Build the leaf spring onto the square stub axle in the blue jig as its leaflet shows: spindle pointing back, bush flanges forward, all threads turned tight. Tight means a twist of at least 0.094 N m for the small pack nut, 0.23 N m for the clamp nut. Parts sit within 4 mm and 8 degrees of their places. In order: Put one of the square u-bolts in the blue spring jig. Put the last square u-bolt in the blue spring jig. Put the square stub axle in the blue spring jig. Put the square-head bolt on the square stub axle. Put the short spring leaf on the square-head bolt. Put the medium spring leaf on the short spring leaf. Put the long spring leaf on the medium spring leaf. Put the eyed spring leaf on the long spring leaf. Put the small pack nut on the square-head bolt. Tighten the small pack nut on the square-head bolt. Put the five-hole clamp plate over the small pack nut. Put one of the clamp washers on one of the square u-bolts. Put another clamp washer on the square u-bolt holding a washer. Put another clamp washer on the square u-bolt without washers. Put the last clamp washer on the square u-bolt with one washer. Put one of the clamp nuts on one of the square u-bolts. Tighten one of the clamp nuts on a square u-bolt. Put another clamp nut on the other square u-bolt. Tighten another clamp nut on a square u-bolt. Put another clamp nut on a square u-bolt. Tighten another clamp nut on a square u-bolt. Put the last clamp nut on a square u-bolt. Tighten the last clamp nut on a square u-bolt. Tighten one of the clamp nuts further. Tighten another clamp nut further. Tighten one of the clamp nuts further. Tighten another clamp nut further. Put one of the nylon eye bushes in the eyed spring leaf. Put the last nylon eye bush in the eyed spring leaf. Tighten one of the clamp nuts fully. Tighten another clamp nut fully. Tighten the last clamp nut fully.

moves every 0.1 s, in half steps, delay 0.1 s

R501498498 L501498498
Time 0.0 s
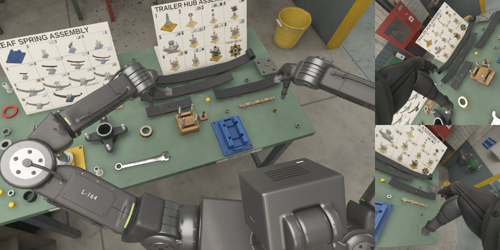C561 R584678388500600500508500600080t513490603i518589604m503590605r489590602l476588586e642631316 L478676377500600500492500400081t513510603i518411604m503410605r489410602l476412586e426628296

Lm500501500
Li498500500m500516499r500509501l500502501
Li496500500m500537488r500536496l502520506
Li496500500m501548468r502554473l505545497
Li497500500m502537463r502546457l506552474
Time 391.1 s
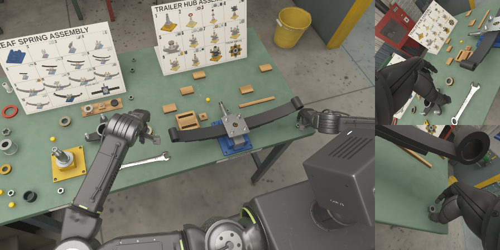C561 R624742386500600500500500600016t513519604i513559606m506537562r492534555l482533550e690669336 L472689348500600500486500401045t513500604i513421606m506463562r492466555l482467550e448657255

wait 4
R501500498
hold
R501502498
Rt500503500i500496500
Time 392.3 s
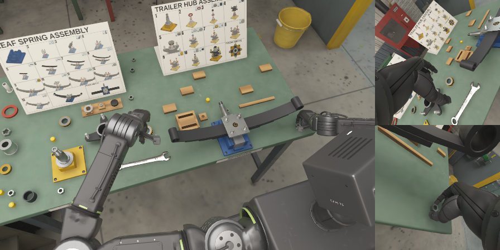C561 R624744386499600500501500600010t513523604i513554606m506537562r492534555l482533550e689669337 L472689348500600500486500401045t513500604i513421606m506463562r492466555l482467550e448657255

Rt500504500i501493500
Rt500502499i500495498
Rt501506498i501493497m500500498r500500498l500500498
R503502499i501494497m500500497
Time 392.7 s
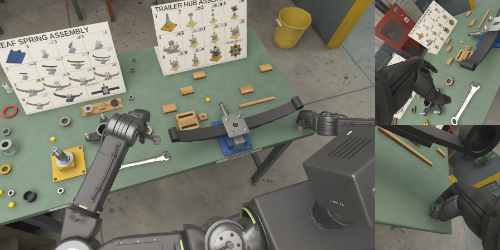C561 R624744386499600500501500600006t513524605i513551607m506537562r492534555l482533550e689669336 L472689348500600500486500401045t513500604i513421606m506463562r492466555l482467550e448657255

Rt501510498i501493498r500500498
Rt500509498m500500497r499500498l501500498
R501500498
Ri501492498m500500497r500500498l500501498
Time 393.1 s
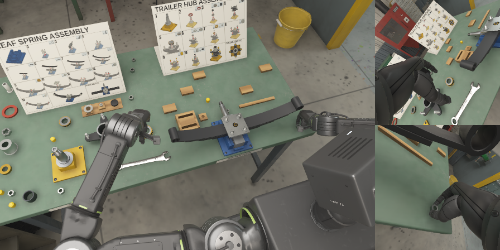C561 R624744386499600500501500600006t513525604i513550606m506537559r492534553l482533547e689669336 L472689348500600500486500401045t513500604i513421606m506463562r492466555l482467550e448657255

hold
Rr500501498
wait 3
R501496498
R501492498
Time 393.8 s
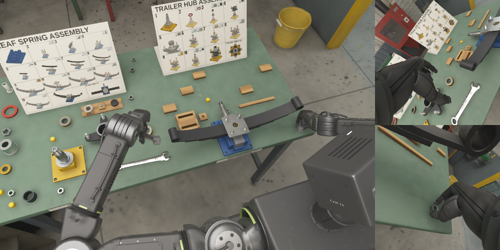C561 R624744386499600500501500600006t513525604i513550606m506537557r492535550l482534546e689669336 L472689348500600500486500401045t513500604i513421606m506463562r492466555l482467550e448657255

R500484500
R501480498
R501480498
R501482498
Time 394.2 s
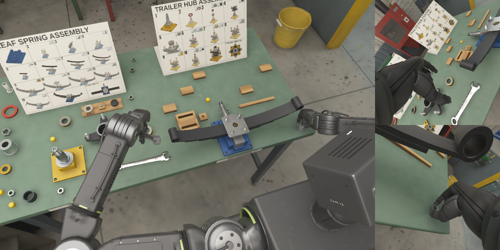C561 R624742386499600500501500600006t512525604i513550606m506537557r492535550l482534546e690669336 L472689348500600500486500401045t513500604i513421606m506463562r492466555l482467550e448657255

hold
R501492498t501507499m500500499r500500499l500501499
hold
hold
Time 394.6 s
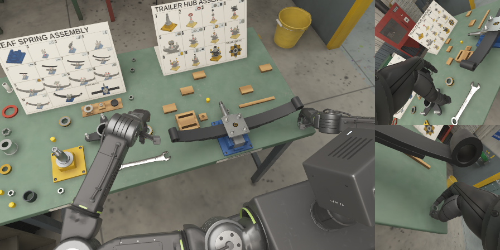C561 R624740386499600500501500600006t512525604i513550606m506537556r492535550l482534546e690668335 L472689348500600500486500401045t513500604i513421606m506463562r492466555l482467550e448657255

hold
R501476498500498500500
R501450498500494500500
R500418500500488500500
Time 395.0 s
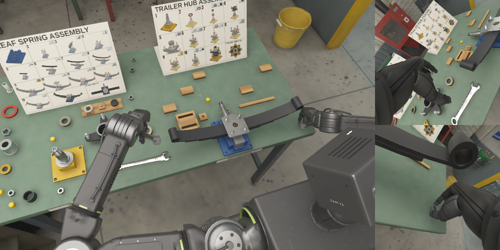C561 R624738386500600500500500600006t512525605i513550606m506537556r492535549l482535545e690668335 L472689348500600500486500401045t513500604i513421606m506463562r492466555l482467550e448657255

R501396498500482500500
R501380498500478500500
R495374496500476500500
R477378493500476500500
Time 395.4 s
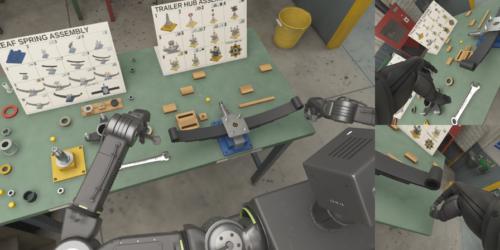C561 R624719386500600500490500599006t512525605i513550606m506537556r492535549l482535545e694663329 L472689348500600500486500401045t513500604i513421606m506463562r492466555l482467550e448657255

R456386486500476500500
R425412478500476500500t502508498
R402442471500476500500
R385470466499476502500e441494595
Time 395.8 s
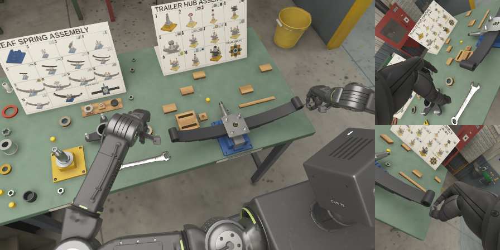C561 R615701383500600501475499597006t513525605i513550606m506537556r492535549l482535545e693660331 L472689348500600500486500401045t513500604i513421606m506463562r492466555l482467550e448657255

R377486463499476502500e427486599 Le500498500
R375496463499476502500e412472598
R374498462501476503500e403456593
R375498463502478501500e395442586
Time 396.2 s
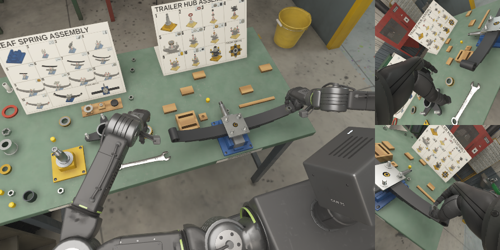C561 R593699378499600500461499592006t514525605i513550606m506537556r492535549l482535545e681658348 L472689348500600500486500401045t513500604i513421606m506463562r492466555l482467550e448656255

R377498463502478501500e382428574
R378498462500476500500e378418560
R378502462499476502500e370414545
R379512464499476502500e369434536
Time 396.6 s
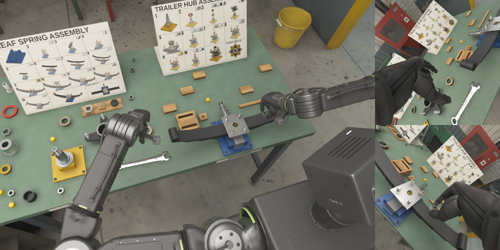C561 R571699371499600501449499586006t514525605i513550606m506537556r492535549l482535545e661646362 L472689348500600500486500401045t513500604i513421606m506463562r492466555l482467550e448657255

R387528466501478503500e373472531
R408550473501478503500e399510527
R435568480499480502500t499508498
R464566487499486502500
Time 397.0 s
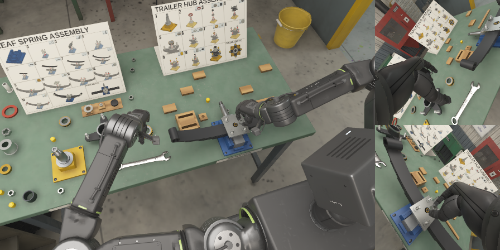C561 R552705366500600501438499578006t514525605i513550606m506537556r492535549l482535545e639639368 L472689348501600500486500401045t513500604i513421606m506463562r492466555l482467550e448657255

R485552493499490504500
R497532497
R501518498
hold
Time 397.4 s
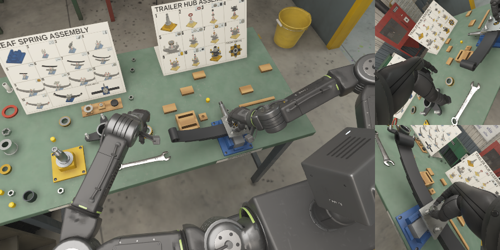C561 R548713365498600500433499574006t512525605i513550606m506537556r492535549l482535545e633645371 L472689348500600500486500401045t513500604i513421606m506463562r492466555l482467550e448657255

hold
R503500499
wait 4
R504500499
hold
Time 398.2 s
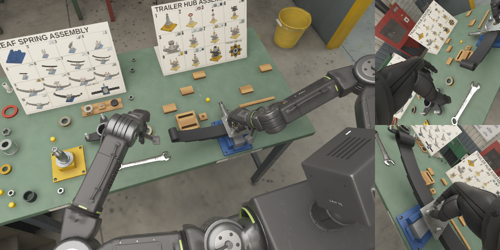C561 R548714365498600500433498574006t512525605i513550606m506537556r492535549l482535545e633646371 L472689348501600500486500401045t513500604i513421606m506463562r492466555l482467550e448657255

hold
hold
R501500498501500498500t501508498
R501502498
R501504498
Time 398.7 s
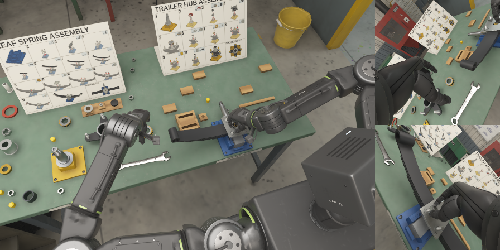C561 R548714365498600500433498574006t512525605i513550606m506537556r492535549l482535545e633646371 L472689348501600500486500401045t513500604i513421606m506463562r492466555l482467550e448657255

R503506499
R503508499
R503508499
R503506499
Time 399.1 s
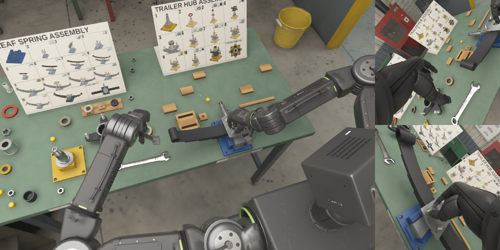C561 R548715365499600501433499574006t513525605i513550606m506537556r492535549l482535545e633647371 L472689348501600500486500401045t513500604i513421606m506463562r492466555l482467550e448657255

R503506499
hold
hold
hold
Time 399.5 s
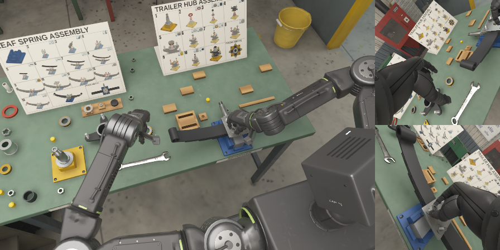C561 R548717365499600500433499574006t513525605i513550606m506537556r492535549l482535545e633648371 L472689348501600500486500401045t513500604i513421606m506463562r492466555l482467550e448657255

R503502499498498499500
R503506499
R503508499
R503508499
hold
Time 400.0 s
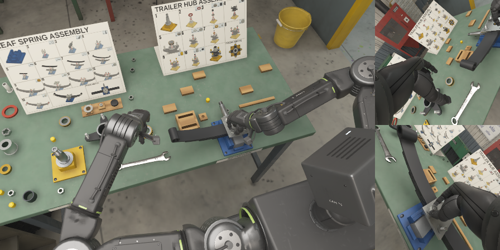C561 R548718365499600500432500574006t513525605i513550606m506537556r492535549l482535545e633649372 L472689348501600500486500401045t513500604i513421606m506463562r492466555l482467550e448657255

hold
R503502499
hold
R503500499
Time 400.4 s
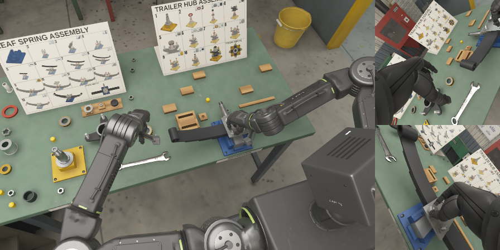C561 R548719365499600500432500574006t513525605i513550606m506537556r492535549l482535545e633649372 L472689348501600500486500401045t513500604i513421606m506463562r492466555l482467550e448657255

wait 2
Rt500502499i500498499m500500501r500500501l500500501
Rt500496500i500504500m500500502r500500502
Rt499495500i502505500m500500503l500500502
Rt494497500i505503500r500500502
Rt490501500i509499500m500500502r500499502l500500502
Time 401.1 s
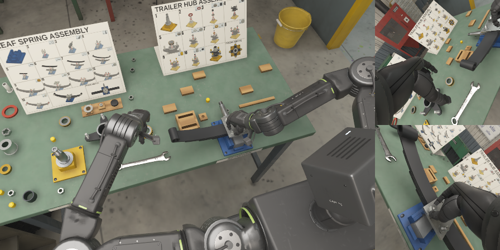C561 R548719365499600500432500574010t512522605i513553606m506537557r492535551l481535546e633649372 L472689348501600500486500401045t513500604i513421606m506463562r492466555l482467550e448657255

Rt488505500i510495500m500500502
Rt492507500i507494500r500500502
Rt498507500i502493500l501499501
Rt505508500i497492499m500500501
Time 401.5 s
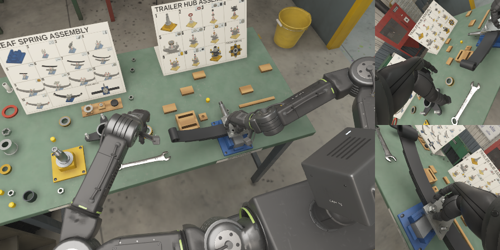C561 R548719365499600500432500574006t500524605i524550606m506537560r492534553l481534548e633649372 L472689348501600500486500401045t513500604i513421606m506463562r492466555l482467550e448657255

Rt507508499i495491498
Rt507505500i496494498
Ri497495498
Rt507504500i496496498m500500501r500500501l500500501
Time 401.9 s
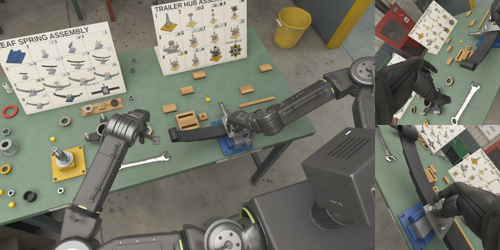C561 R548719365499600500432500574000t502529605i522546606m506537561r492535554l482534549e633649372 L472689348501600500486500401045t513500604i513421606m506463562r492466555l482467550e448657255

Rt508504499i496496498
Rt509504499i495496498
Rt509505498i495495498
Rt509506498
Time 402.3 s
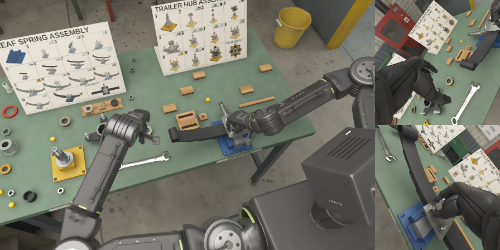C561 R548719365499600500432500574003t505527605i519548606m506537562r492535555l482534549e633649372 L472689348501600500486500401045t513500604i513421606m506463562r492466555l482467550e448657255

Rt508507498i497493498
Ri499493498
Rt503499500i498501500
Rt502496500i499504500
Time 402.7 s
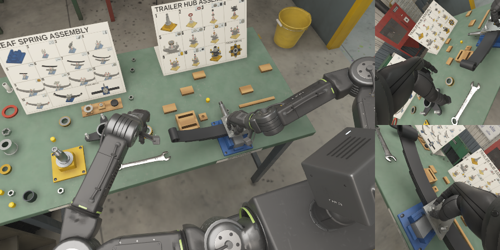C561 R548719365499600500432500574006t511525605i513550607m506537562r492535555l482534549e633649372 L472689348501600500486500401045t513500604i513421606m506463562r492466555l482467550e448657255

Ri499505500
Rt498497499i503503499
Rt492500500i508500500
Rt488504500i512496500
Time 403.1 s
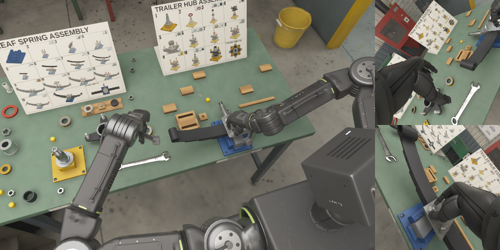C561 R548719365499600500432500574011t513522605i513554606m506537562r492535555l482534549e633649372 L472689348501600500486500401045t513500604i513421606m506463562r492466555l482467550e448657255

Rt488506500i510494500
Rt495507500i505493499
Rt502508500i499492499
Rt507509499i495492498
